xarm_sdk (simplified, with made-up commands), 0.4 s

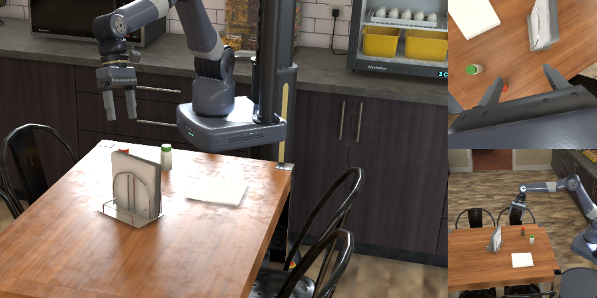R 511 421 191, 1 40 -92, 78 57 25, 82. Camera 1037 2112 846, -40 -83 -39, -91 42 3
arm.set_servo_cartesian([511.2, 421.0, 191.0, 164.6, -17.9, 131.0])
arm.set_gripper_position(634)

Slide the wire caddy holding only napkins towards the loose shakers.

arm.set_servo_cartesian([542.0, 458.0, 163.4, 169.9, -33.7, 124.4])
arm.set_gripper_position(610)
